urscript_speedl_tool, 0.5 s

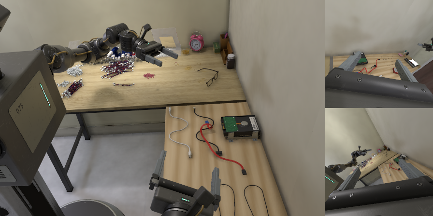R 13 469 390, 20 7 98, 93 31 -21, 110. L -29 510 967, 77 18 -60, -58 -18 -80, 98. Camera 829, -6 61 79, 100 10 0

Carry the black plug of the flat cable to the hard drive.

speedl(in_tool([0.000, 0.000, 0.000, 0.00, 0.00, 0.00]), a=5) # right
rq_move(0) # right
speedl(in_tool([-0.045, 0.004, 0.227, -0.12, -0.26, 0.13]), a=5) # left
rq_move(70) # left
